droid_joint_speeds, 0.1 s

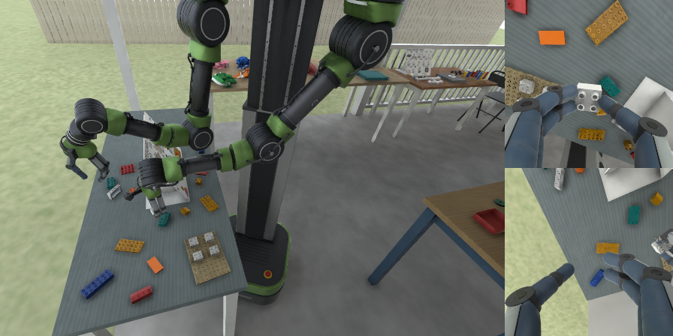R joints 39 2 122 -22 -89 -151, 377 -515 300, 0 0 -100, -26 97 0, 37, tips 0 -28 145, 12 27 146, -12 27 146. L joints -57 33 54 38 -74 105, 353 -325 173, 0 -1 -100, -59 -81 0, 25, tips 0 20 144, 12 -22 147, -12 -22 147. Torso joints 737. Base. Camera 844 95 879, -75 -13 -65, -23 97 8

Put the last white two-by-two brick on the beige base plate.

[0.00, 0.00, -0.01, 0.00, 0.00, 0.00, 0.71, 0.000, 0.000, 0.000, 0.000, 0.000, 0.000, 0.000, 0.000, 0.000, 0.09, -0.17, 0.20, 0.01, -0.08, -0.06, 0.92, 0.000, 0.000, 0.000, 0.000, 0.000, 0.000, 0.000, 0.000, 0.000, 0.000, 0.000, 0.000, 0.00]
